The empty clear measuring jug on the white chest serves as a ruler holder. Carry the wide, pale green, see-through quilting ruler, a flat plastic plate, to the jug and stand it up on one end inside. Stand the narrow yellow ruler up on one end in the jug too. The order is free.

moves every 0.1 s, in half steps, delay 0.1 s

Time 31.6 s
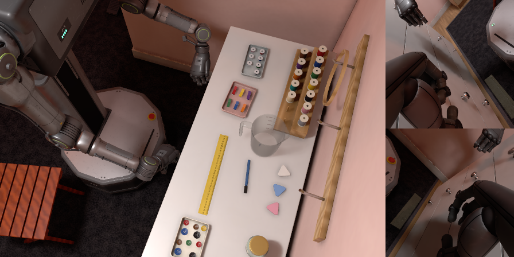C567 R454901385519598492534501594013t520528628i526565622m507552589r488548579l475546571e369809384 L490901487519598493534500594000t520472628i524461594m507448588r488452579l474454571e423806531

Ri500492493
Ri499493493
Ri499493493
Ri500494492
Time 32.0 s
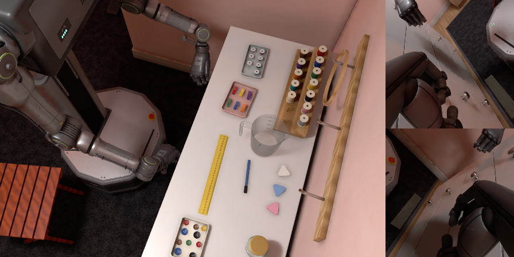C567 R454901385519598492534501594008t520528628i525555613m507552589r488548579l475546571e369809384 L490901487519598493534500594000t520472628i524461594m507448588r488452579l474454571e423806531

Ri499494492
Ri499495492
Ri499495494
R497502499i500495494 L497502499
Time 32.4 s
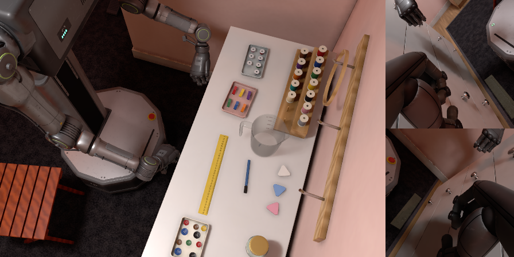C567 R454901385519598492534501594004t520527628i524548603m507552589r488548579l475546571e369809384 L490901487519598493534500594000t520472628i524461594m507448588r488452579l474454571e423806531

R497508499i500495495e501510497 L497508499e502510499
R497516499i500495495e501518497 L497516499e502518499
R500526500i499495495e502530499 L500524500e503530501
R500534500e502536499 L500532500e503536501
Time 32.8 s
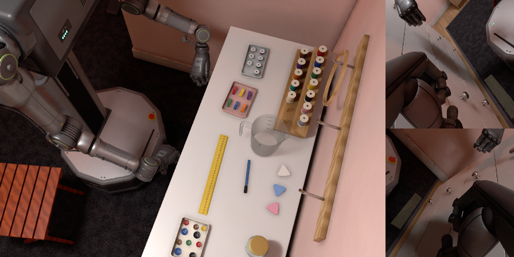C567 R454903385519598492534501594001t520527628i524541596m507552589r488548579l475546571e369810384 L490903487519598493534500594000t520472628i524461594m507448588r488452579l474454571e423807531

R500542500e502544499 L500542500e503544501
R498548501e502550499 L498548501e502550499
R498554501e503552497 L498556501e504552498
R497562499e507552495 L497562499e507552497
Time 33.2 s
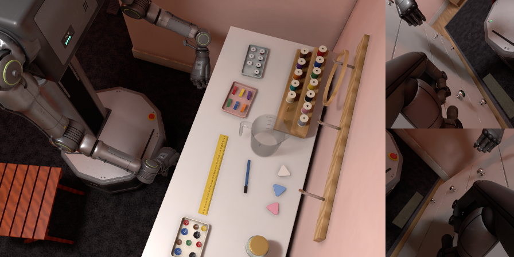C567 R454911385519598492534501594000t520527628i523539594m507552589r488548579l475546571e369817384 L490910487519598493534500594000t520472628i524461594m507448588r488452579l474454571e424814531

R499560498e507552495 L499560498e509552496
R499558498e507552495 L499558498e507552497
R498554501e504552498 L498552501e504552498
R498552501e502552499 L498550501e502552499
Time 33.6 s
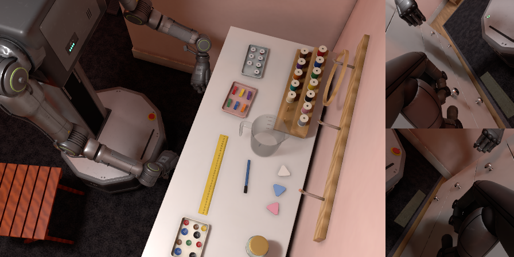C567 R454921384519598492534501594000t520527628i523539594m507552589r488548579l475546571e370826384 L490921487519598493534500594000t520472628i524461594m507448588r488452579l474454571e424823531

R498550501e502552499 L498550501e503552501
R498552501e502552499 L498552501e502552499
R500550500e502552499 L498550501e503552501
R500552500e502552499 L500550500e502552499
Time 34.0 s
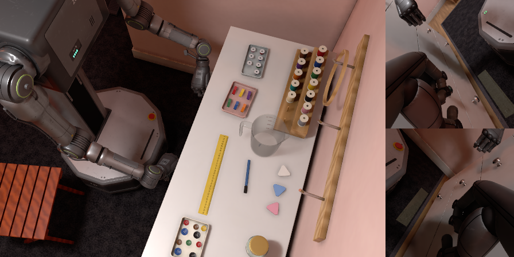C567 R454930385519598492534501594000t520527628i523539594m507552589r488548579l475546571e370835384 L490930487519598493534500594000t520472628i524461594m507448588r488452579l474454571e424832531

R500548500e501552497 L500548500e502552499
R497548499e499552498 L500548500e502552499
R497548499e499552498 L499548498e500552500
R497552499e501552497 L497552499e502552499
